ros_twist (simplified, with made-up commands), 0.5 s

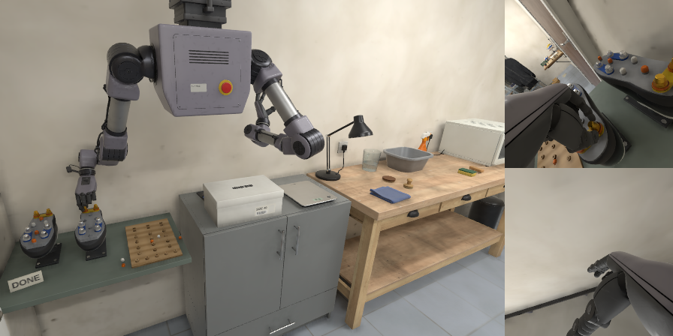R 237 -423 664, 2 -73 68, 82 40 41, 96, tips 15 -12 123, 26 105 124, 5 106 125, -16 106 122, -40 102 103. L 371 430 191, 0 0 -100, 98 -21 0, 6, tips 15 -32 124, 22 -61 126, 5 -43 74, -11 -40 66, -27 -38 60. Base. Camera -971 302 813, 83 -43 -34, -45 -89 3

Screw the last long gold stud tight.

right_twist: {linear: {x: 0.000, y: 0.000, z: 0.000}, angular: {x: 0.00, y: 0.00, z: 0.00}}
right_gripper: {position: 0.096}
right_thumb: {thumb_x: 0.000, thumb_y: 0.000, thumb_z: 0.000}
right_index: {index_x: 0.000, index_y: 0.000, index_z: 0.000}
right_middle: {middle_x: 0.000, middle_y: 0.000, middle_z: 0.000}
right_ring: {ring_x: 0.000, ring_y: 0.000, ring_z: 0.000}
right_little: {little_x: 0.000, little_y: 0.000, little_z: 0.000}
left_twist: {linear: {x: -0.002, y: 0.003, z: -0.001}, angular: {x: 0.00, y: 0.00, z: -0.72}}
left_gripper: {position: 0.000}
left_thumb: {thumb_x: 0.003, thumb_y: -0.019, thumb_z: -0.005}
left_index: {index_x: -0.001, index_y: 0.022, index_z: -0.008}
left_middle: {middle_x: 0.000, middle_y: 0.000, middle_z: -0.005}
left_ring: {ring_x: 0.000, ring_y: 0.000, ring_z: -0.005}
left_little: {little_x: 0.000, little_y: 0.000, little_z: -0.004}
cmd_vel: {linear: {x: 0.000, y: 0.000}, angular: {z: 0.000}}
